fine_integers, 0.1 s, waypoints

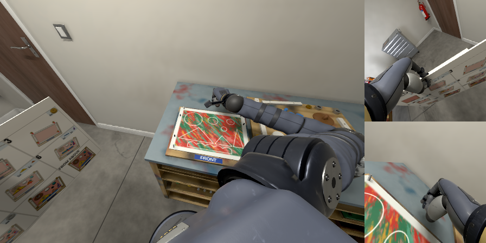R 441 -540 945, 35 -22 -91, 77 -49 41, 0, tips 21 44 80, 18 46 124, 6 44 74, -10 40 66, -22 39 60. L 504 247 1160, 4 2 -100, -88 -47 -4, 0, tips 16 -37 124, 25 -49 125, 8 -50 124, -11 -43 56, -22 -42 51. Base. Head -39 49. Camera 111 -49 1426, 51 -41 -75, -63 -78 0
44119,-54016,94462,24178,13199,2925,0,2099,4383,8029,1757,4556,12371,626,4399,7446,-967,4009,6600,-2243,3860,5951,50374,24724,115995,-26647,15994,-403,0,1600,-3663,12375,2455,-4921,12528,823,-4965,12395,-1055,-4278,5608,-2196,-4172,5065,0,0,0,-6818,8550

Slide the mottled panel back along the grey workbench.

44172,-54052,94494,24097,13260,2948,0,2104,4410,8064,1733,4796,12475,627,4405,7444,-969,4010,6591,-2229,3862,6027,50398,24696,116151,-26605,16054,-437,0,1856,-5663,11574,2284,-4447,12336,556,-4049,11870,-1077,-4305,5601,-2139,-4130,5144,0,0,-1,-6686,8526
